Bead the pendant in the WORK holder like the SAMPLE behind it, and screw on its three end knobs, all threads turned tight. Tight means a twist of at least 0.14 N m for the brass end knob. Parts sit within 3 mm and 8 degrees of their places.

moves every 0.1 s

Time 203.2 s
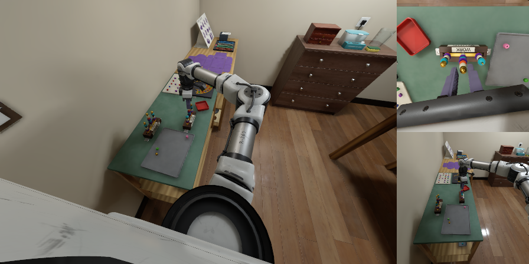C552 R487632405500600500498500400021e541566333

R500500500500438500500
R500500500501438500500
R500500500501438500500
R500500500500439500500
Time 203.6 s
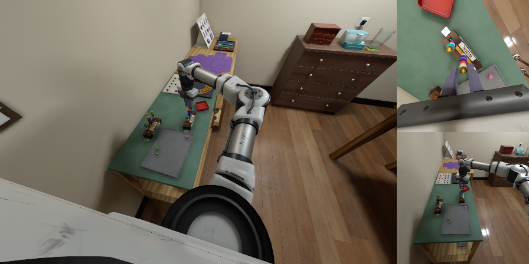C552 R487632405500600500583500444021e541568333

R500500500500439500500
R500501500500438500500
R500501500501438500500
R500500500501438500500
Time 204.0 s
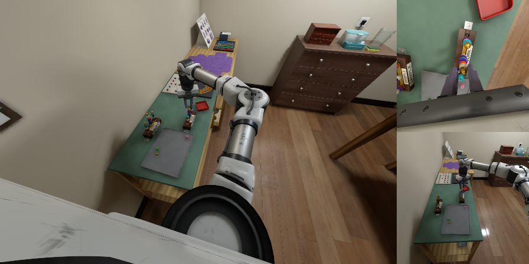C552 R487633405500600500596500527021e541569333

R500499500500438500500
R500500500500439500500
R500500501500439500500
R500500500500438500500
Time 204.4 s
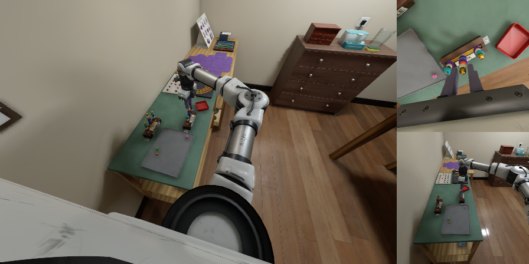C552 R487633405500600500541500591021e541570333

R500500500500438500500
R500500500501438500500
R500500500501439500500
R500500500500439500500
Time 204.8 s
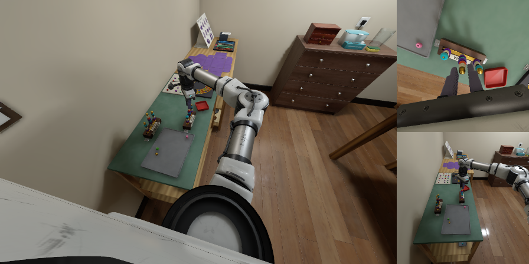C552 R487632405500600500466500594021e542571333

R500500500500438499500
R500500500500438500500
R500500500500438500500
R501500500500439500500
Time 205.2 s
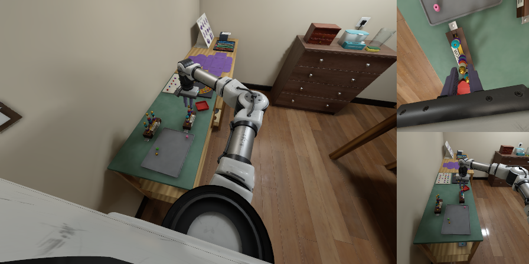C552 R487632405500600500403500523021e542571333

R500500500500438500500
R500500500500451500489
R500500500500475500500
hold
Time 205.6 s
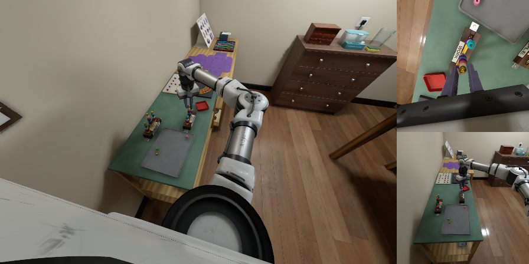C552 R487632405500600500409500459018e542572333

hold
R500500500500500500500
hold
R500500500500500500497
R500500500500500500497
R500500500500500500497
R500500500500500500497
R500500500500500500497
R500500500500513500497
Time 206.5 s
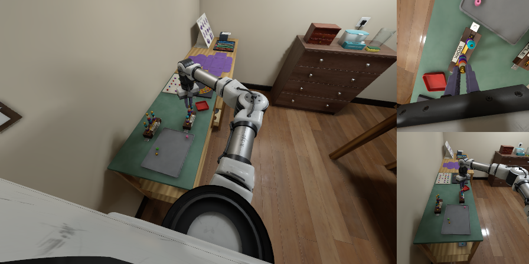C552 R487632405500600500409500459013e542572333

R500500500500536500497
R500500500500554500500
R500500500500561500500
R500500500500562500500
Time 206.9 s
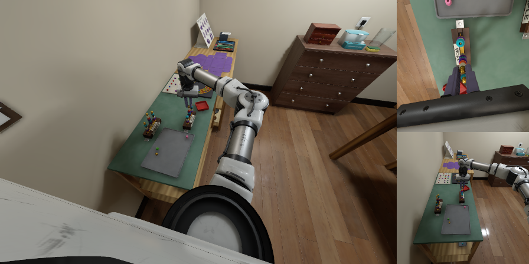C552 R487632405500600500403500522013e542571333

R499500500500562500500e500503500
R499500500500562500500
R500500500500562501500
R500500500500561500500
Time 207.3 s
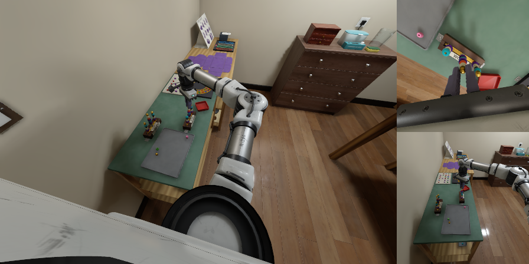C552 R487633405500600500455500589013e541572333

R500500500500561500500
R500500500500562500500
R500500500500562500500
R500501501500562500500
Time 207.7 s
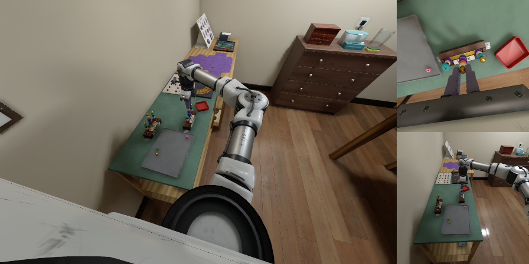C552 R487633405500600500540500592013e541571333

R500501501500562500500
R500501501500562500500
R501501500500561500500
R500501500500561500500
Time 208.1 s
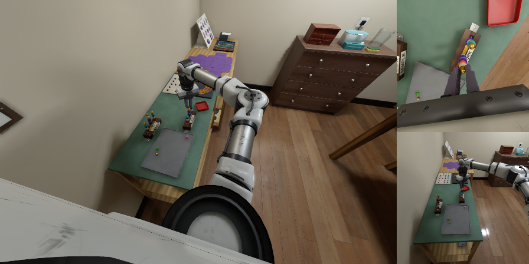C552 R487633405500600500596500528013e541570334

R500501500500562500500
R500501501500562500500
R500501501500562500500
R500501501500562500500
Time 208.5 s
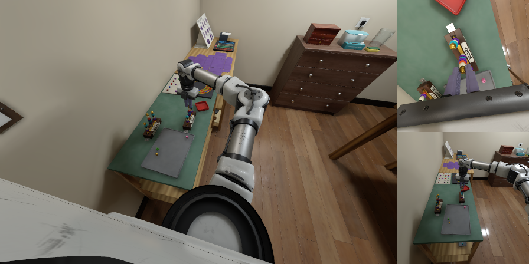C552 R487633405500600500583500444013e541568333

R500501501500562500500
R500501500500561500500
R500501500500561500500e500499500
R500501501500562500500
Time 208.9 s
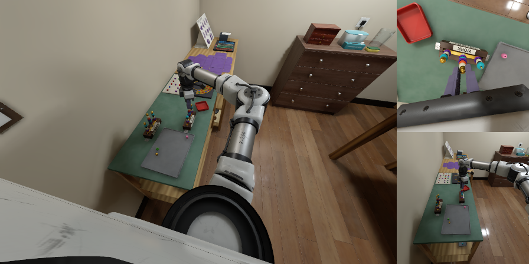C552 R487633405500600500521500402013e541567333

R501501501500562500500
R501500501500549500510
R500500500500525500508
R500500500500507500500
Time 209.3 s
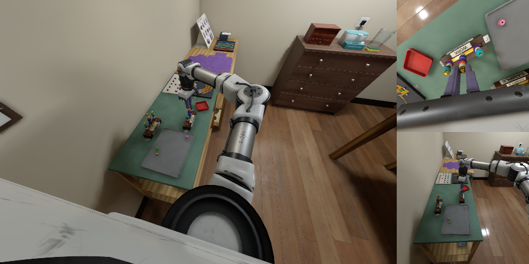C552 R487633405500600500447500415013e541566333

hold
hold
hold
R500500500500488500500
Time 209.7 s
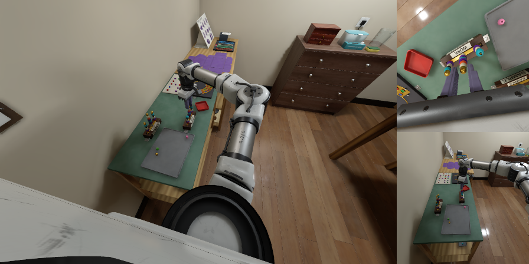C552 R487633405500600500447500415021e541566333

R500500500500466500500
R500501500500449500500
R500501500500442500500
R500500500500441500500
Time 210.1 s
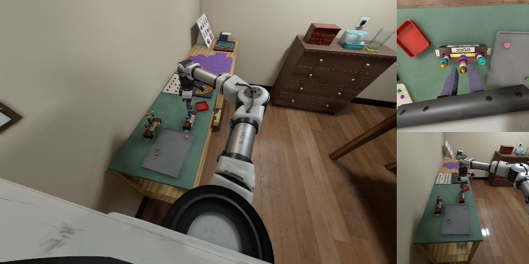C552 R487633405500600500506500400021e541567333

R500499500500442500500
R500500500501442500500
R500500500501442500500
R500500500500442500500
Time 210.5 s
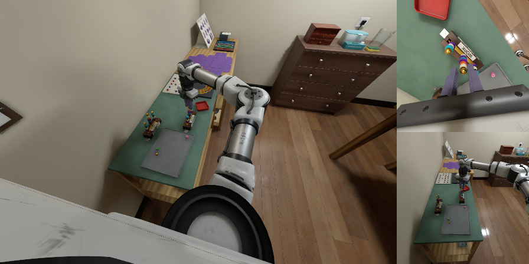C552 R487633405500600500571500429021e541568333

R500500500500442500500
R500501500500441500500
R500500500500441500500
R500500500500442500500
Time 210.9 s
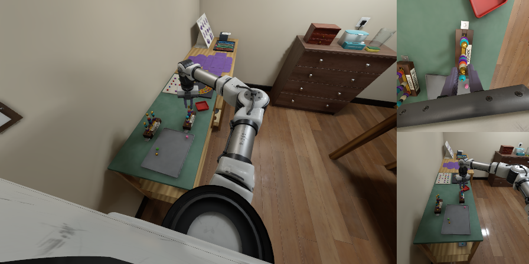C552 R487633405500600500600500504021e541569333

R500500500501442500500
R500500500501442500500
R500500500500442500500
R500500500500442500500
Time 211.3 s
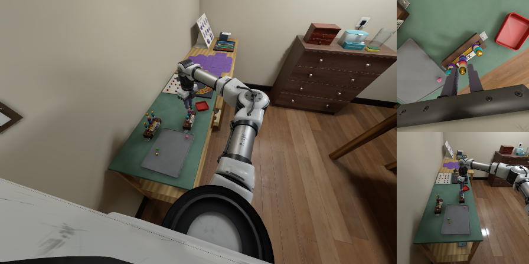C552 R487633405500600500556500583021e542570333

R500500500500441500500
R500500500500441500500
R500500500500442500500
R500500500500442500500
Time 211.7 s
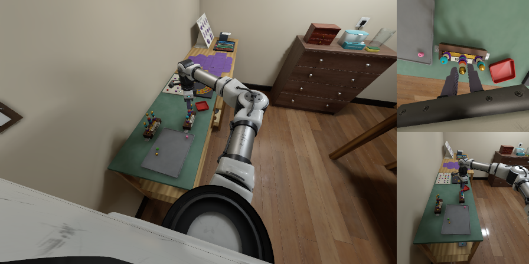C552 R487633405500600500477500597021e541571333

R500500500500442500500
R500500500500442500500
R500500500501442500500
R500500500501454500479
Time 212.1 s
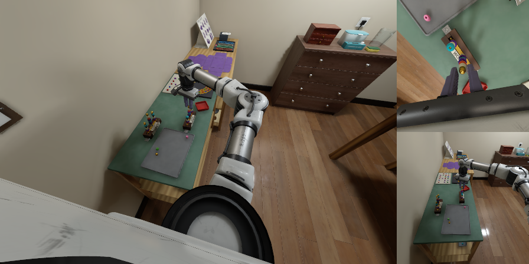C552 R487633405500600500413500549021e542571333

R500500500500476500500
hold
hold
R500500500500500500500
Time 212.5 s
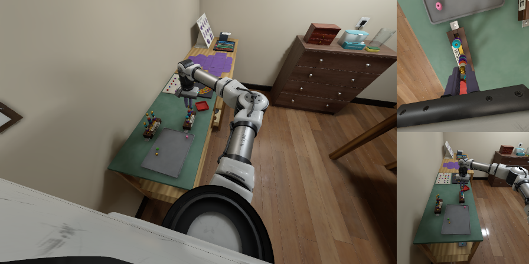C552 R487633405500600500404500529012e542572333

hold
hold
hold
R500500500500523500500
R500500500500546500500
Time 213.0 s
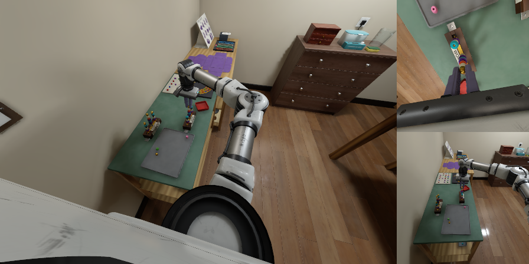C552 R487633405500600500412500548012e542571333

R500500500500557500500
R500500500500558500500e499501501
R500500500500558500500
R500500500500559500500
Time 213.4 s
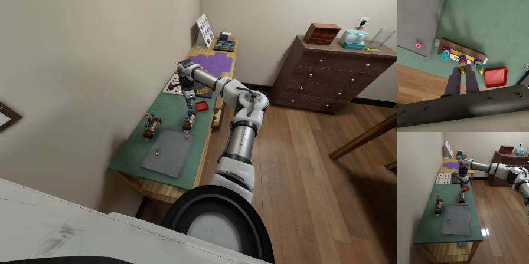C552 R487633405500600500476500597012e542571333

R500500500500559501500
R500500500500558501500
R500500500500558500500
R500500501500558500500
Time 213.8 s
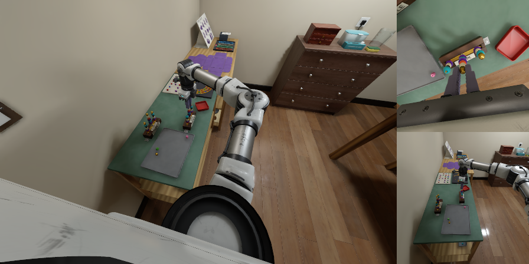C552 R487633405500600500555500583012e542570333

R500501501500558500500
R500501501500558501500
R499501500500559501500
R499501501500559500500e500502500
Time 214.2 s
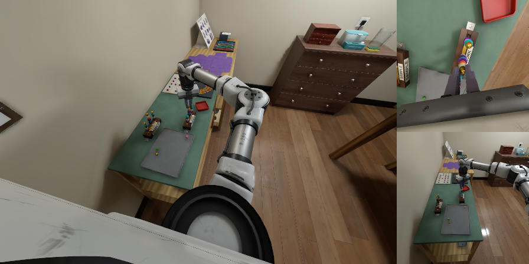C552 R487633405500600500599500515012e541569333

R500501501500558500500
R500501501500558500500
R500501500500559500500
R500501500500556500500
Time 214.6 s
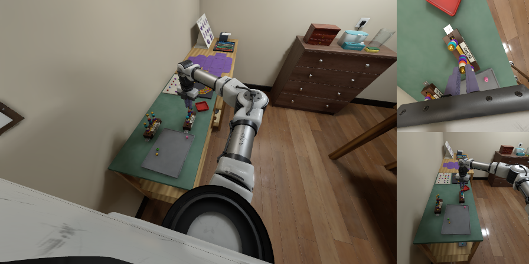C552 R487634405500600500578500438012e541570334

R500501500500543500500
R500500500500490500500
hold
R500500500500485500500
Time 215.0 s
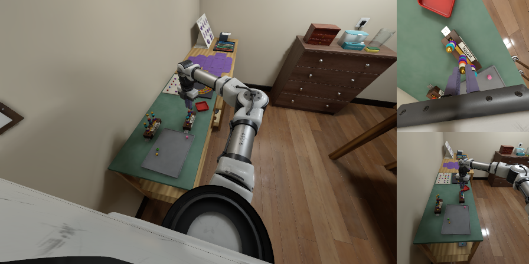C552 R487634405500600500578499437012e541569333

hold
hold
R500500500500510500500
R500500500500520500500
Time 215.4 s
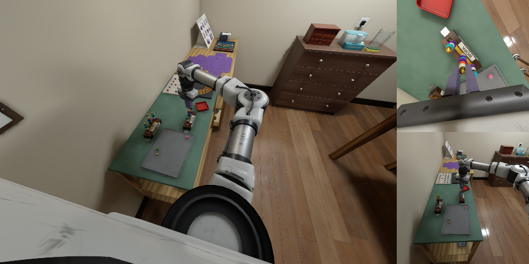C552 R487634405500600500575500434012e541569333

R500500500500525500500
R500500500500526500500
R500500500500527500500
R500500500500525500510
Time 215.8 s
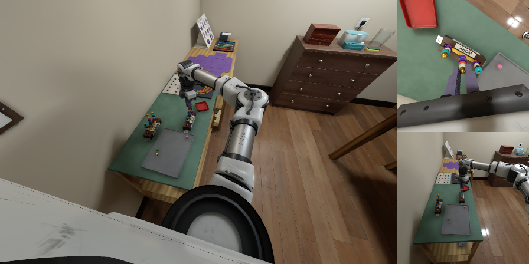C552 R487634405500600500543500410013e541569333

R500500500500516500509
hold
hold
hold
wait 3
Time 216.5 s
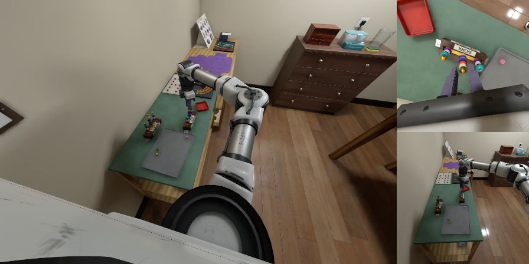C552 R487634405500600500534500406022e541569333

R499489500500498500500
R498479498500494500500
R492477488500485500500
R485484476500477500500
